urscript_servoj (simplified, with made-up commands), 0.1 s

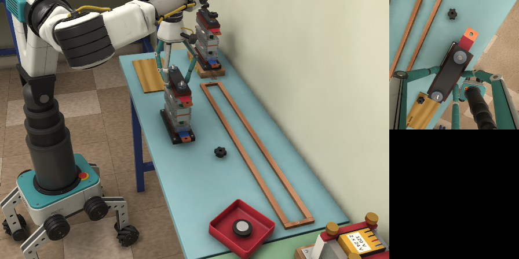R joints 50 115 -32 126 -68 90 40, 302 -409 177, 0 -1 -100, -94 34 0, 47, tips 0 -45 199, 19 14 198, -17 14 197. Torso joints 248. Camera -305 -1292 828, 49 62 -61, 80 -60 4
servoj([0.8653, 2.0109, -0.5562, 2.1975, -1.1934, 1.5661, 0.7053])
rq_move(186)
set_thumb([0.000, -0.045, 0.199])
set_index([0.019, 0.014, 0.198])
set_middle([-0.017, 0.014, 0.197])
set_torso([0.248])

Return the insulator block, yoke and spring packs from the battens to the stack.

servoj([0.8639, 2.0091, -0.5558, 2.1971, -1.1960, 1.5647, 0.7060])
rq_move(183)
set_thumb([0.000, -0.046, 0.199])
set_index([0.020, 0.014, 0.198])
set_middle([-0.017, 0.015, 0.198])
